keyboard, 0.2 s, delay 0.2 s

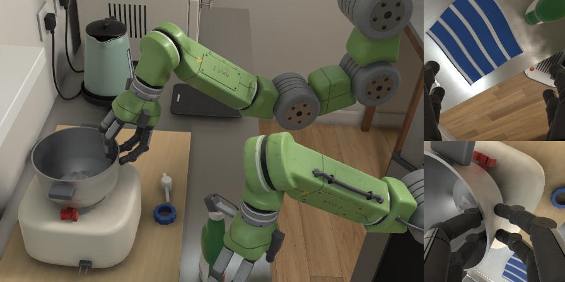R -156 706 848, -38 92 -13, 86 40 31, 2, tips 18 -11 147, 18 7 146, -18 8 146, -18 -10 147. L 89 727 562, -9 100 -2, 56 7 82, 126, tips 18 74 147, 18 -74 147, -18 -74 147, -18 74 147. Base. Camera 925, 3 62 79, 100 -6 0

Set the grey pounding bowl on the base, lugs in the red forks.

R> z33 thumb 0 -14 0 index 0 11 0 middle 0 11 0 ring 0 -13 -1
